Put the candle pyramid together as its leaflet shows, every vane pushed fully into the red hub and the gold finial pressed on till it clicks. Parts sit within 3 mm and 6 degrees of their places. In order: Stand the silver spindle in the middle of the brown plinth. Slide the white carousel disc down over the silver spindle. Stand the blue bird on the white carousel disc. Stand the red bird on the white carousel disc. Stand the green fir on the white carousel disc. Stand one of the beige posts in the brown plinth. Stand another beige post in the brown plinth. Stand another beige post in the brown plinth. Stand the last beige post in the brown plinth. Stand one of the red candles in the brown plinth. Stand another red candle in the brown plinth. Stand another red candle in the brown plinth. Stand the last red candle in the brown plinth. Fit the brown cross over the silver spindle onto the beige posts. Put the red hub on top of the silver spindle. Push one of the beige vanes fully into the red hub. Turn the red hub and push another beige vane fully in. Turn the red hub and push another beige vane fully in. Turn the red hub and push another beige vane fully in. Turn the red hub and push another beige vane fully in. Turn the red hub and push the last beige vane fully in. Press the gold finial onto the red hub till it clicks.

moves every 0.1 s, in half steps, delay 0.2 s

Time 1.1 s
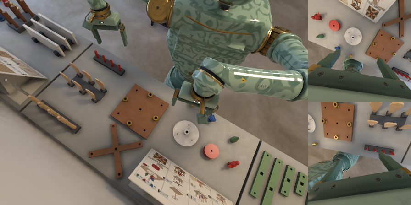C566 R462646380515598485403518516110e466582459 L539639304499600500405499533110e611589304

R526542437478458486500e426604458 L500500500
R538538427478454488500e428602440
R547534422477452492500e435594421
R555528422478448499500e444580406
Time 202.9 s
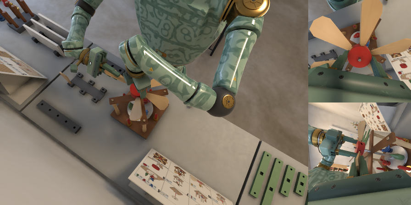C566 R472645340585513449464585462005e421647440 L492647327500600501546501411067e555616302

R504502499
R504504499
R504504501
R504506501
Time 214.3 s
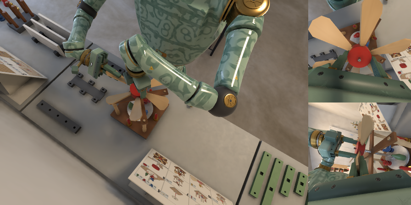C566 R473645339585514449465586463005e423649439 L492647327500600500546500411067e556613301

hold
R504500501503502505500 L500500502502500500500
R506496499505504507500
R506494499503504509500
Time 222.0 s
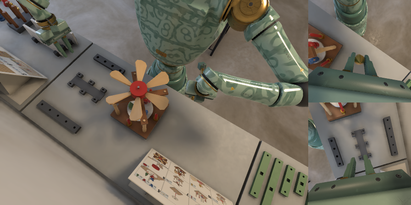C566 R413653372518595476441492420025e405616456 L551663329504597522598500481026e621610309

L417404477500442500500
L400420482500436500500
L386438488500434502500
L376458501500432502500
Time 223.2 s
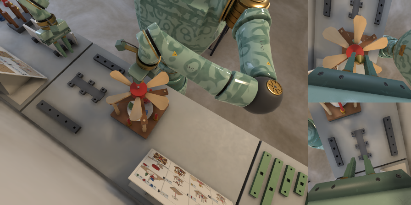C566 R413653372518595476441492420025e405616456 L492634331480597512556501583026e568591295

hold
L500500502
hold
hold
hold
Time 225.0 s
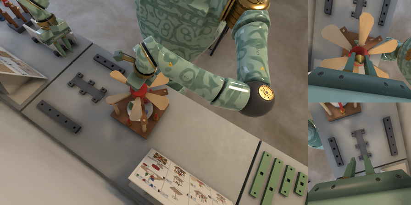C566 R413653372518595476441492420025e405616456 L490641328479597513554500584026e569595295

L500512502
L500510502
L500514500
R500500500 L502518500
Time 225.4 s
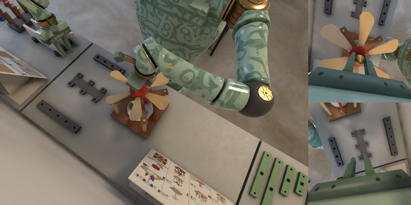C566 R413653372518595476441491420025e405616456 L490642328479597513554501584026e569596295

hold
hold
hold
L500512498
L500506500
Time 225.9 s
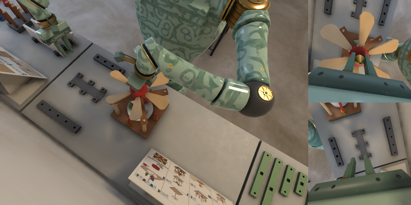C566 R413653372518595476441491420025e405616456 L490642328479597513553501584026e569597295

L502502500
L502496500
L502494500
L500492500
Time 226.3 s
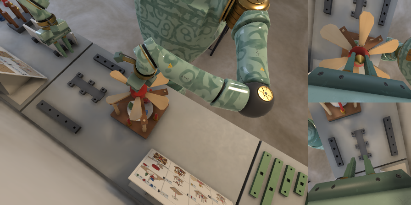C566 R413653372518595476441492420025e405616456 L490642328479597513553500584026e569596295

L500492500
hold
hold
hold
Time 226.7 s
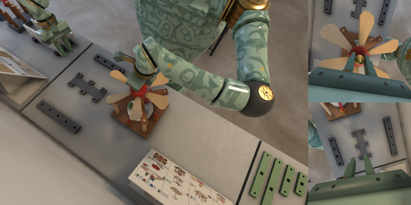C566 R413653372518595476441492420025e405616456 L490641328480597513554500584026e569596295

hold
L500500500
L500502500
L502504500
L502504500
hold
L500502500498500502500
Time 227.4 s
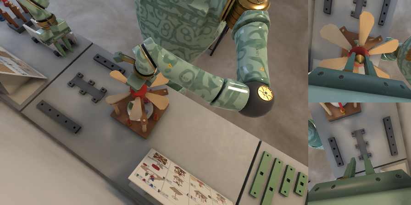C566 R413653372518595476441492420025e405616456 L490642328480597513554500584026e569596295

hold
hold
L500502500498500500512
hold
hold
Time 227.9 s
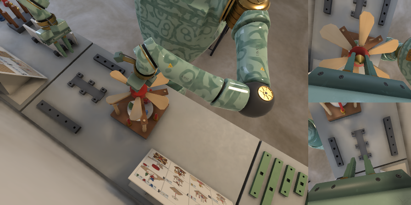C566 R413653372518595476441492420025e405616456 L490642328479597513553500584029e569596295

hold
L502496500
L504480499
L509460495
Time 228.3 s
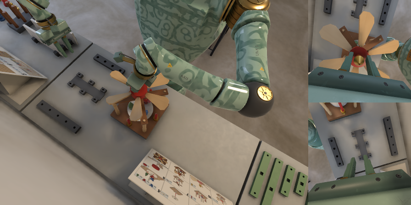C566 R413653372518595476441492420025e405616456 L490642328480597512553501585038e568596295

L518436489500498500500
L529426480496494499500
L559448457487476494500
L589480435480456489500
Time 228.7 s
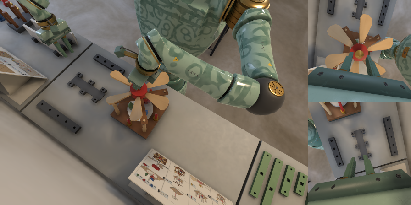C566 R413653372518595476441492420025e405616456 L493632326479597511552501585038e571591295

L605502423476448488500
L608512420474448488522e585484511
L608518420472448485500
L605524423474450486500
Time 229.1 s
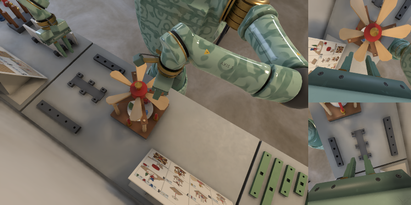C566 R413653372518595476441492420025e405616456 L509628314484598494529511595038e586581296

L600534429480462489500
L593542436487474492500
L575546449493486495500
L555546462
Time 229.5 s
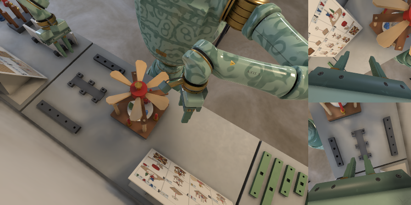C566 R413653372519595476441492420025e405616456 L533634296498596472495527596060e603581299

L547556469
L547564469
L539558474
L527544482
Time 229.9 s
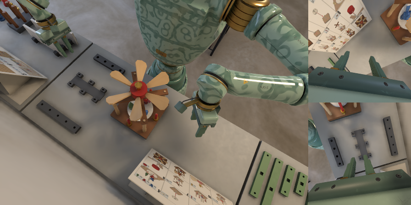C566 R413653372518595476441492420025e405616456 L546646288501596471492529595060e616589304

L513524492
hold
hold
hold
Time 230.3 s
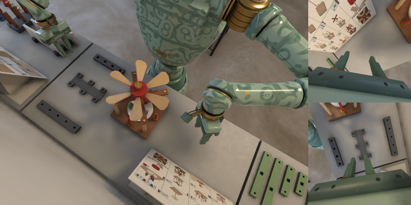C566 R413653372518595476441492420025e405616456 L551654284501596471492529595060e621593307

hold
hold
hold
hold
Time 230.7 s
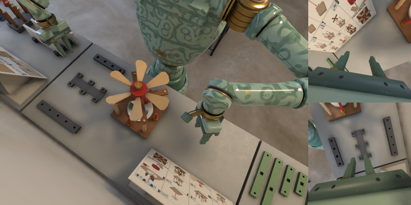C566 R413653372518595476441492420025e405616456 L551654284501596470492530595060e621593307

hold
hold
hold
hold
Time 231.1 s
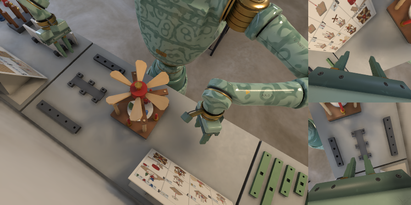C566 R413653372518595476441492420025e405616456 L551654284501596470492530595060e621593307

done
